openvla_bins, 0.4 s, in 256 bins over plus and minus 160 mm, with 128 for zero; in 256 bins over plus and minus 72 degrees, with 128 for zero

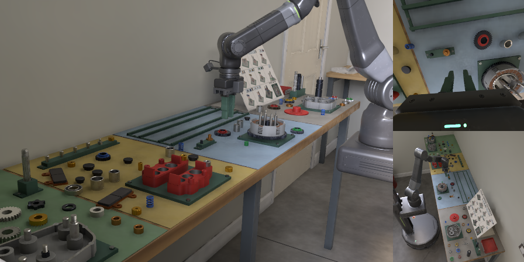R 101 -55 1411, -2 96 28, 59 -21 78, 22. Base. Camera 1283, 3 -96 -27

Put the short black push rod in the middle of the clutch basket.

70 158 105 128 124 127 51 128 128 128
